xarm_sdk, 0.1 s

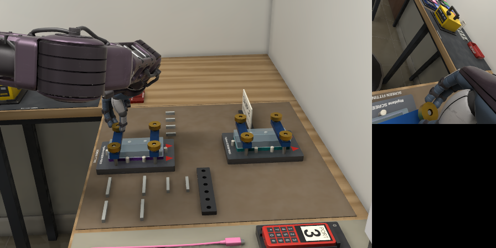R 406 -109 66, 0 0 -100, -27 96 0, 23, tips 12 21 104, 20 56 106, 6 57 105, -8 34 55, -18 33 50. Base. Camera 190 -968 537, 36 80 -48, 91 -42 -2
arm.set_servo_cartesian([405.9, -109.2, 66.4, 179.9, 0.2, -164.1])
arm.set_gripper_position(242)
arm.move_thumb(12.3, 20.9, 104.5)
arm.move_index(20.0, 55.7, 105.9)
arm.move_middle(5.5, 57.2, 105.1)
arm.move_ring(-8.3, 33.9, 55.3)
arm.move_little(-18.1, 33.2, 49.6)
base.move(0.0, 0.0, 0.0)

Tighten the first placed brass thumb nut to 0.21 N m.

arm.set_servo_cartesian([406.0, -109.7, 66.1, 179.9, 0.1, -164.1])
arm.set_gripper_position(48)
arm.move_thumb(15.8, 49.6, 92.9)
arm.move_index(18.1, 41.0, 100.3)
arm.move_middle(4.4, 44.1, 99.5)
arm.move_ring(-8.3, 33.9, 53.4)
arm.move_little(-18.1, 33.2, 48.1)
base.move(0.2, 0.0, 0.0)
